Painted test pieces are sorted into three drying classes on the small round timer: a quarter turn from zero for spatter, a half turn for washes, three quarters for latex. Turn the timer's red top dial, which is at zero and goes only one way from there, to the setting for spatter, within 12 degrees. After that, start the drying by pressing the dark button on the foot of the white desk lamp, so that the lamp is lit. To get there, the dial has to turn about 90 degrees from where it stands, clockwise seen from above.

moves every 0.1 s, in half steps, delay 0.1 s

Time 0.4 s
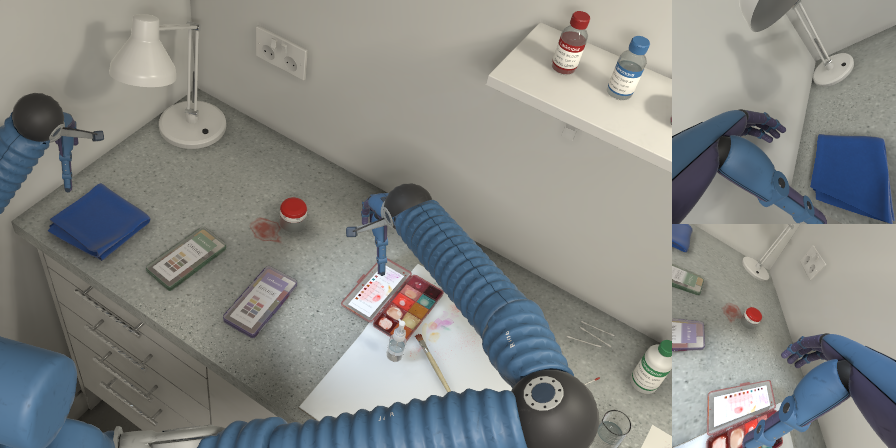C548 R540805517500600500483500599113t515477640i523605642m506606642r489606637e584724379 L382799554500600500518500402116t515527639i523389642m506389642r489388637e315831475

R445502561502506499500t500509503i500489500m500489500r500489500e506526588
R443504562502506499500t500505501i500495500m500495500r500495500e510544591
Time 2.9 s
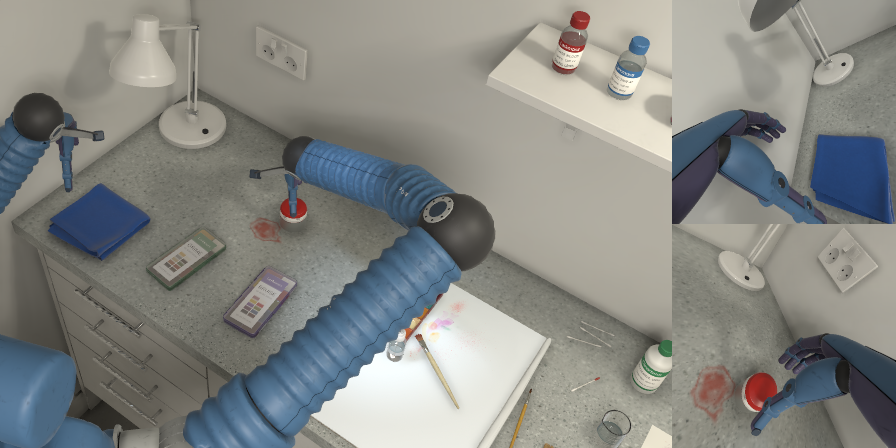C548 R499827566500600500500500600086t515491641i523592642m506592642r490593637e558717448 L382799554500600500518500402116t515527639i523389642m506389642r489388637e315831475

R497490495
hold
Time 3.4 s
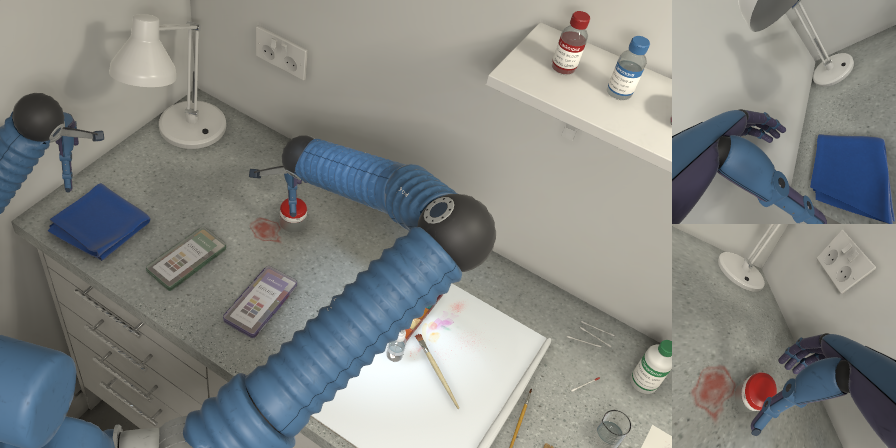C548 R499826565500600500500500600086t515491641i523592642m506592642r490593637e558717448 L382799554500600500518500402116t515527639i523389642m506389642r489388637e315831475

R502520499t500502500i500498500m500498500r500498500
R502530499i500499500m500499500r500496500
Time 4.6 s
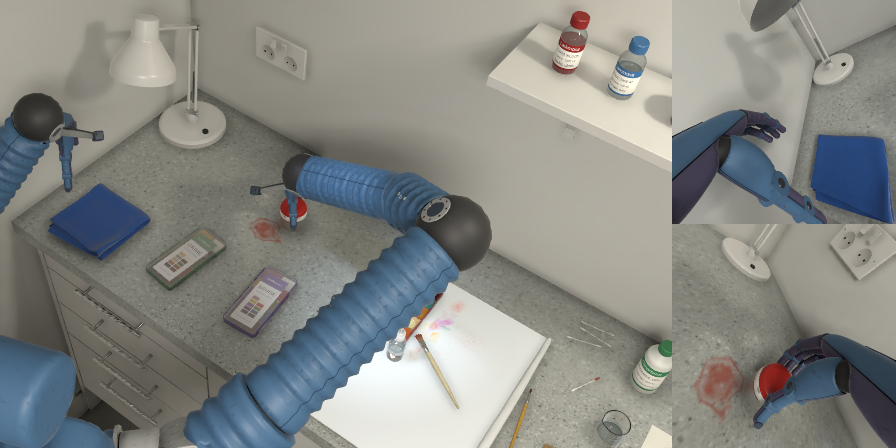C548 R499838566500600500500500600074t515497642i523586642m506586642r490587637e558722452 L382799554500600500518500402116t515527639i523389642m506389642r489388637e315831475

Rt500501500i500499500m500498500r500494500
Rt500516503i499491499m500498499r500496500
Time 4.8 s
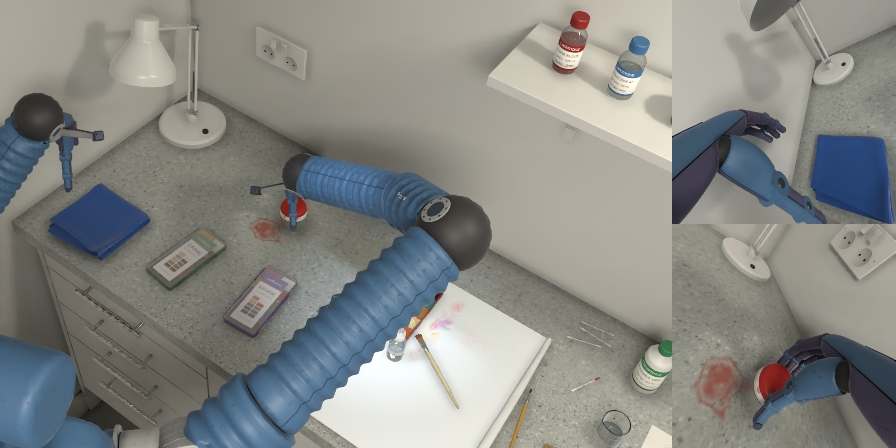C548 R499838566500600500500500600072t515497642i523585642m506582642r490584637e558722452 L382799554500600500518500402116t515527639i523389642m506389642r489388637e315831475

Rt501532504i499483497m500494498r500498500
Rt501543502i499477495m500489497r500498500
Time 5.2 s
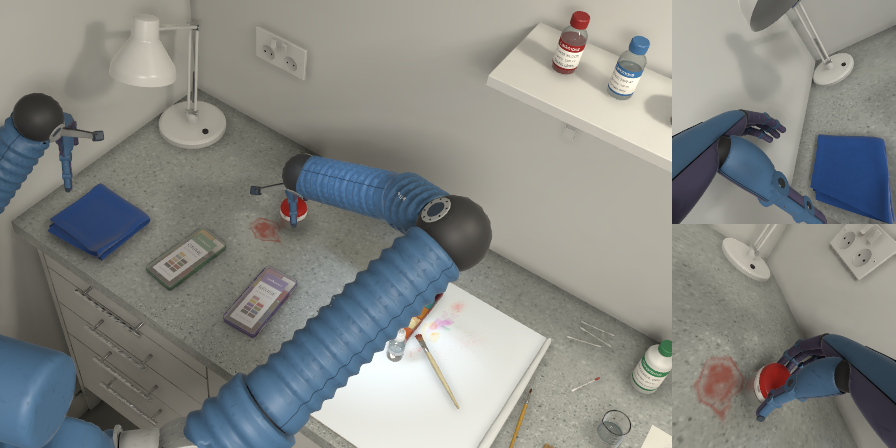C548 R499838566500600500500500600061t514506644i523582642m506582642r490579637e558722452 L382799554500600500518500402116t515527639i523389642m506389642r489388637e315831475

Rm500484497r500496500
hold
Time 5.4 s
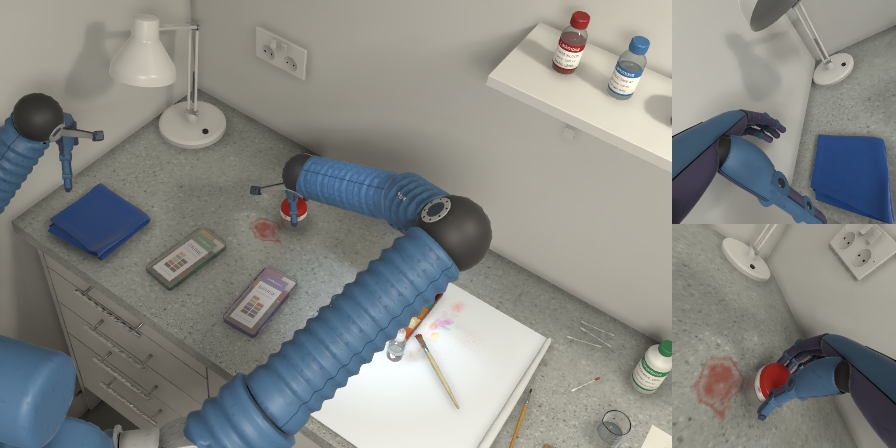C548 R499838566500600500500500600060t513507644i524582642m506582642r490578637e558722452 L382799554500600500518500402116t515527639i523389642m506389642r489388637e315831475

Rt504536501
Rt504534501i497475494
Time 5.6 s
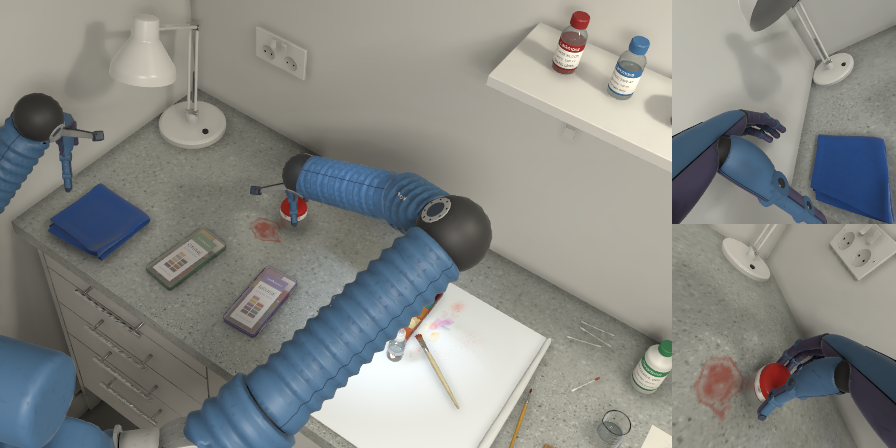C548 R499838566500600500500500600060t513507644i524582642m506582642r490575638e558722452 L382799554500600500518500402116t515527639i523389642m506389642r489388637e315831475

Rt504533502i497475495m500485497
R499498498t504532501i497476495m500486497
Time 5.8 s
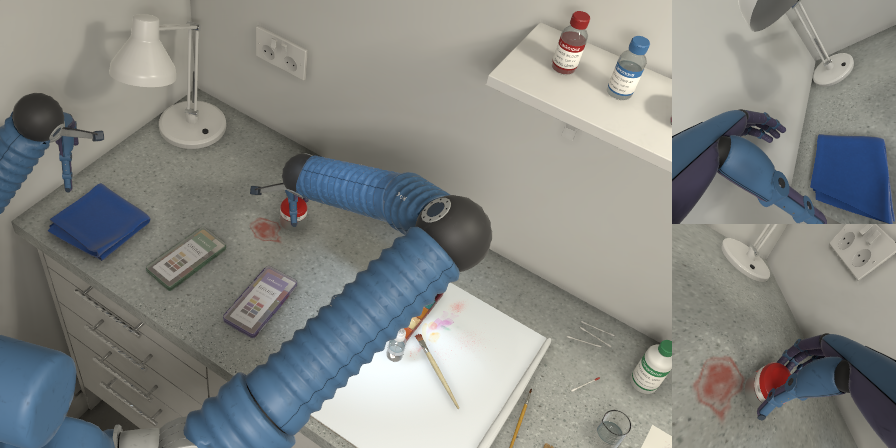C548 R499838566500600500500500600060t514507644i524582642m506581642r490575638e558722452 L382799554500600500518500402116t515527639i523389642m506389642r489388637e315831475

R499502498
R498506497500502500500t504536500i498474494m500486496
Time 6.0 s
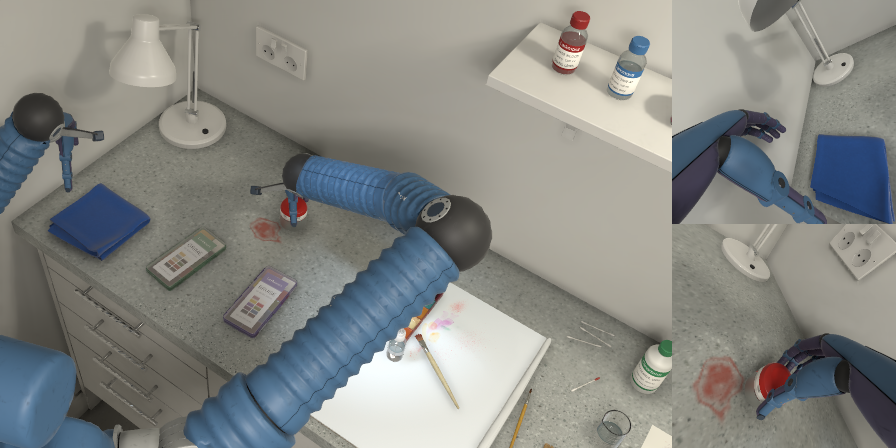C548 R499838566500600500500500600060t515507645i523582642m506581642r490575638e558722452 L382799554500600500518500402116t515527639i523389642m506389642r489388637e315831475

R496508498500514500500
R496510498500532500500
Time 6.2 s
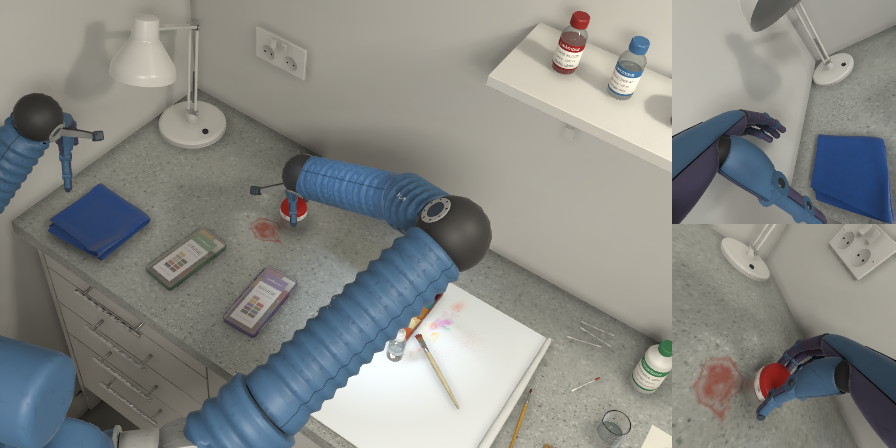C548 R499838566500600501501499600060t515506644i523582642m506581642r490575638e558723452 L382799554500600500518500402116t515527639i523389642m506389642r489388637e315831475

R495510498498550501500
R495510498498564501500
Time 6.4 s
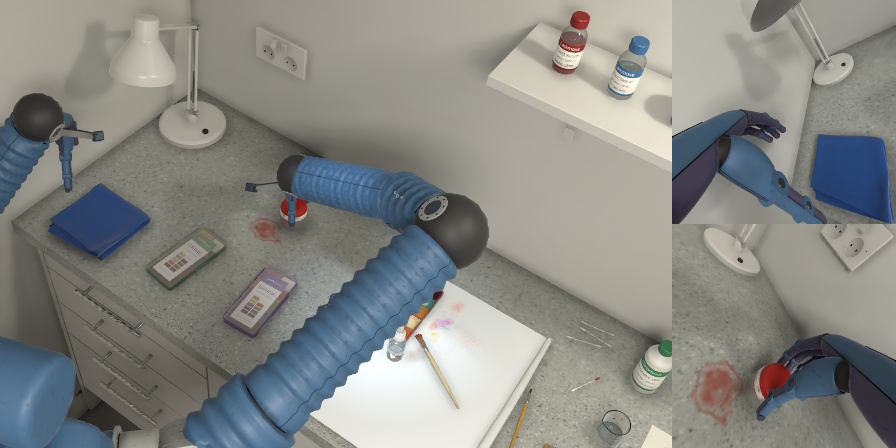C548 R499838566500600501515499599060t514506644i524581642m506581642r490575638e557722453 L382799554500600500518500402116t515527639i523389642m506389642r489388637e315831475

R495510498499572498500
R493510499499576498500t504536501i497476495m500487498
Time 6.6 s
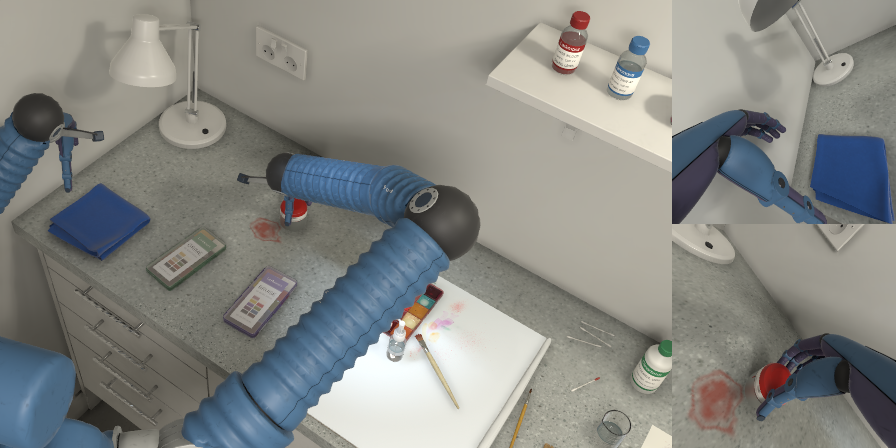C548 R499838566499600501538500592060t514506644i524581642m506581642r490575638e554721456 L382799554500600500518500402116t515527639i523389642m506389642r489388637e315831475

R493510499499578498500t502538501i498477496m500488498
R494510501500578500500
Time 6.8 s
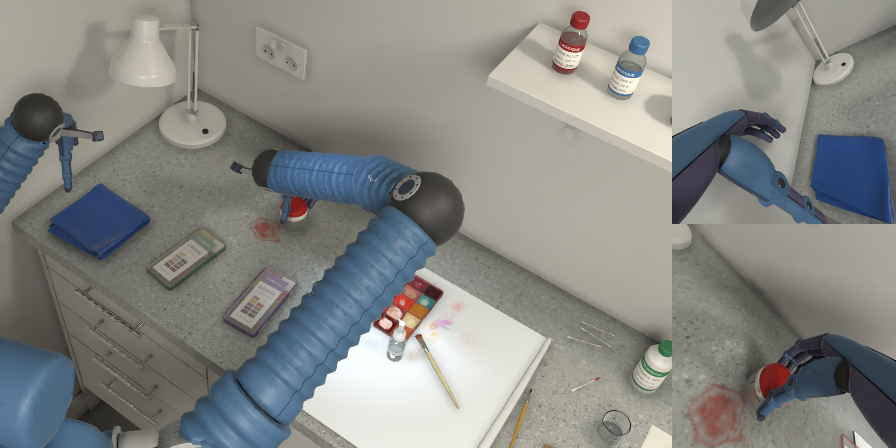C548 R498838566500600501562500579060t514506644i523581642m505581642r490575638e549719461 L382799554500600500518500402116t515527639i523389642m506389642r489388637e315831475

R496512500500578500500
R497510502498578501500
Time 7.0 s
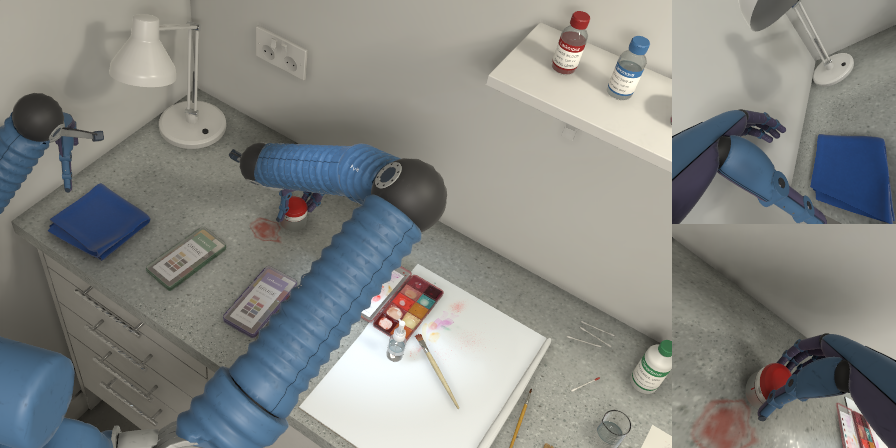C548 R498838566500600501581499558059t512507645i524581642m506581642r490575638e542718466 L382799554500600500518500402116t515527639i523389642m506389642r489388637e316831476

R497510502497574499500
R497510502497570499500t504538500i497476495m500486497
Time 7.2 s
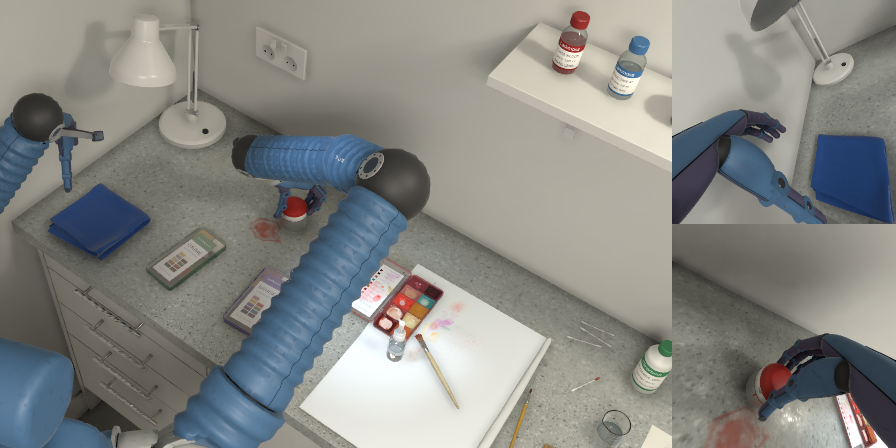C548 R498838567500600501594500534059t511507645i524581642m506582642r490575638e536718471 L382799554500600500518500402116t515527639i523389642m506389642r489388637e316831476

R498510501498558501500t505539500r500494499
R500510500498544501500
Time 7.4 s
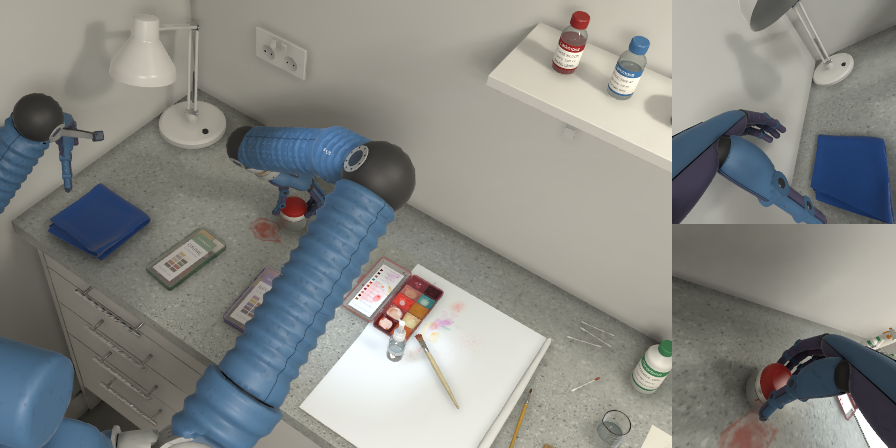C548 R497838567500600501599500510059t511507644i523582642m506582642r490575638e531718475 L382799554500600500518500402116t515527639i523389642m506389642r489388637e316831476

R499510498498524501500r500495499
Ri498475494r500499500
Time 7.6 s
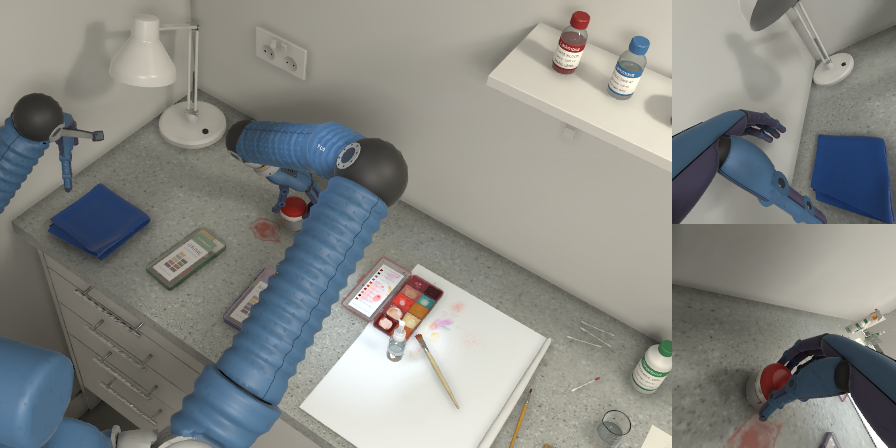C548 R497838568500600501600500497059t511507644i523582642m505582642r489573637e528719477 L382799554500600500518500402116t515527639i523389642m506389642r489388637e316831476

Rt505540500
R498510497500500500500
hold
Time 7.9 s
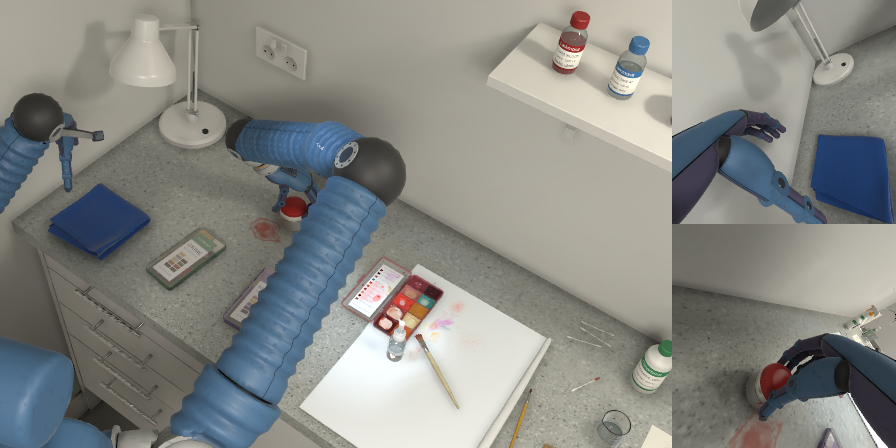C548 R497838567500600501600500496059t511507645i523582642m505582642r489574638e527719478 L382799554500600500518500402116t515527639i523389642m506389642r489388637e316831476

hold
R499510498 Lt506497502i500497499m500499500
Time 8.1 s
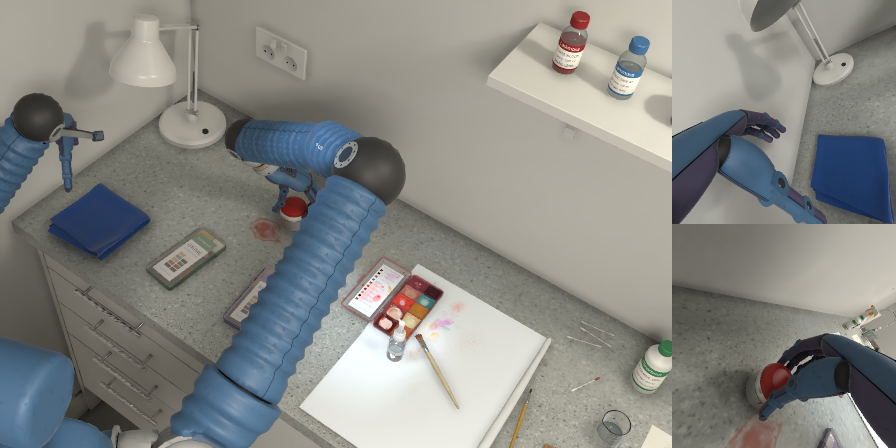C548 R497838567501600501600499496059t511508645i523582642m505582642r489574638e527719478 L382799554500600500518500402116t515527639i523389642m506389642r489388637e316831476

Lt535475504i501485495m500489500r500496500
Lt566437492i503466483m499470496r498484497
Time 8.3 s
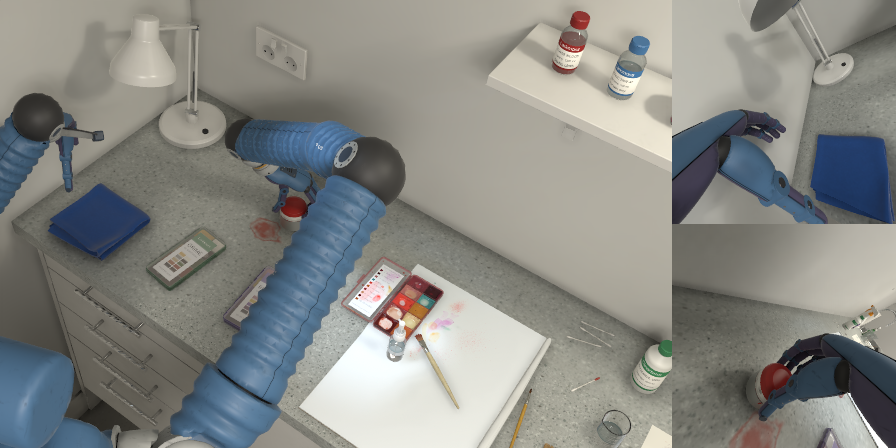C548 R497838568501600501600499495059t511507645i523582642m505582642r489574638e527719478 L382799554500600500518500402116t519525640i523387642m506388642r489388637e316831476

Lt565402468i503464479m499456489r496472492
Lt524388447i503469478m498456479r494462482
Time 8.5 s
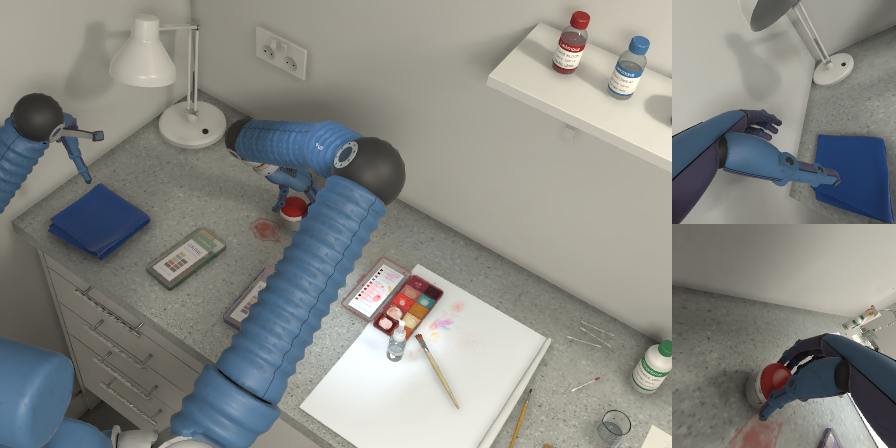C548 R497838568501600501600499495059t511507645i523582642m505582642r489574638e527719478 L382799554500600500518500402106t569487639i525364632m506367641r488378636e316831476

Lt482412452i501484486m499475484r495472484
Li501491491m499487489r497483487
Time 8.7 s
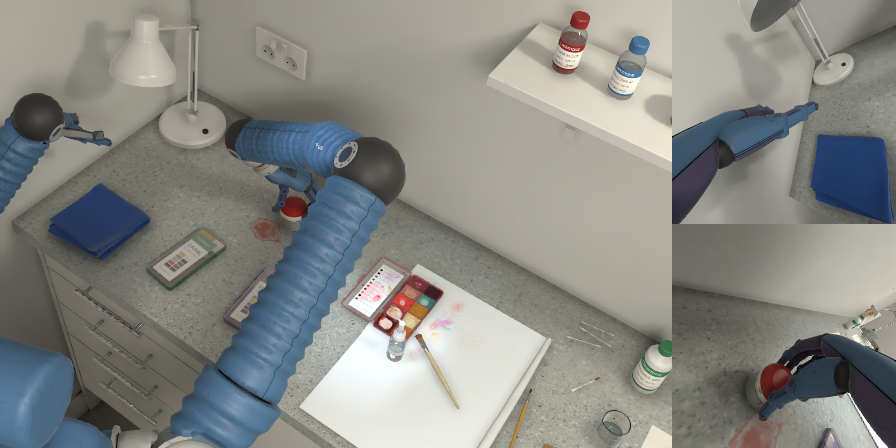C548 R497838568501600501600499495059t511507645i523582642m505582642r489574638e527719478 L382799554500600500518500402055t591411600i527345617m505338627r484352625e316831476

Lt484487494i500498498m500497498
Lt494503507i501509509m500532520r500510508
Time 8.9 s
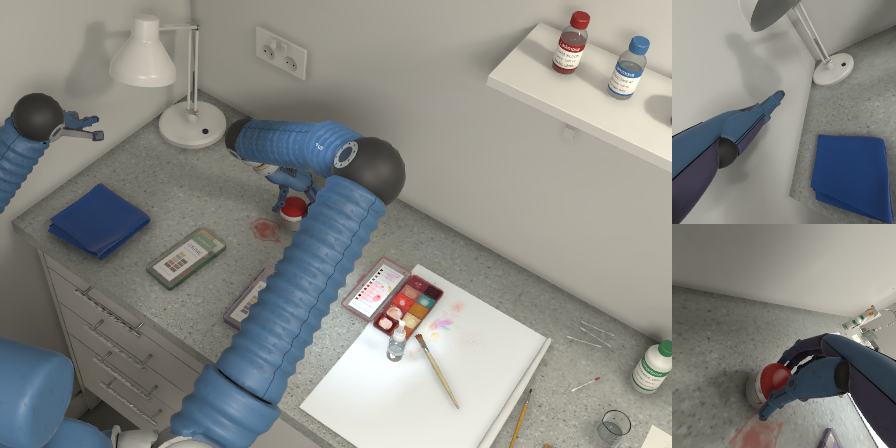C548 R497838568501600501600499495059t511507645i523582642m505582642r489574638e527719478 L382799554500600500518500402032t567382584i527341613m504331621r483343618e316831476

Lt492513516i503519517m500603519r503569525
Lt482519519i503533524m501633467r508622491
